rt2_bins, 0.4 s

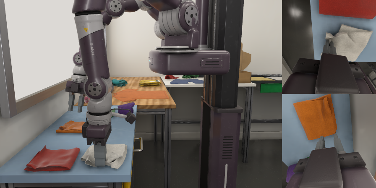R 484 -38 869, 14 17 -98, 99 -10 13, 32. L 305 353 814, 3 -7 -100, -6 -100 7, 3. Base. Camera 183 993 1136, 0 -98 -19, -100 0 -1

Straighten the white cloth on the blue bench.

0 128 128 128 128 128 128 169 129 124 139 128 128 128 246 128 128 128
